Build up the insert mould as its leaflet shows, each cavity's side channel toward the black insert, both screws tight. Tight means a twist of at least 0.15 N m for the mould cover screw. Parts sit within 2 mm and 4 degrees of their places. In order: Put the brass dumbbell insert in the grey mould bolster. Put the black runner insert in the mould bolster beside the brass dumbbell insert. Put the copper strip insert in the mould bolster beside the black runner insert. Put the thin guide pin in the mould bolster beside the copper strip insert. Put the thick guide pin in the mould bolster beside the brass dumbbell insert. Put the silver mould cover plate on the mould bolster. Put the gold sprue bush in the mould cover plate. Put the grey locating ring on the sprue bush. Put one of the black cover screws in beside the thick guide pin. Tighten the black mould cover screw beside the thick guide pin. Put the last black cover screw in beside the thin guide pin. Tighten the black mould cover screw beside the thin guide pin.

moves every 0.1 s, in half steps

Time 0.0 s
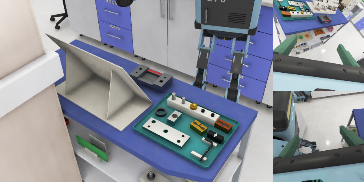C539 R544625608580546460457497410110e477667661 L644647513411545494482476595110e724676561

hold
B504500497
B513499489
B526498479
B539496469
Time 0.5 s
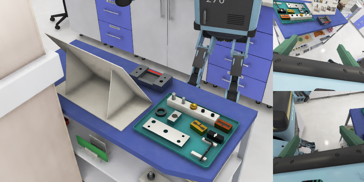C539 R539625605578546456453497412110e476667661 L635646506411545498486476596110e719676553

B550495461
B557494455
B562493451
B563492449
B562492450
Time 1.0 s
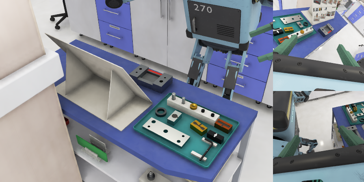C539 R516625591569546444438497422110e464667658 L593647477412545514503476597110e686676510

B558493454
B550495460
B540496467
B529497476
B516499487
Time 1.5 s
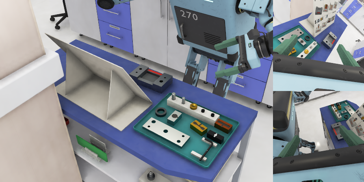C539 R498625585561546436429497430110e455667657 L560647461415546525515476596110e654676480

hold
hold
hold
hold
hold
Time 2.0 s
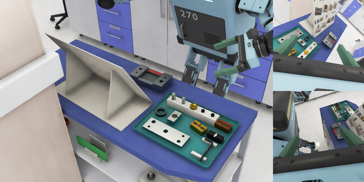C539 R499625585561546435429497430110e455667657 L561647462414545525515476596110e653676479

hold
hold
hold
hold
hold
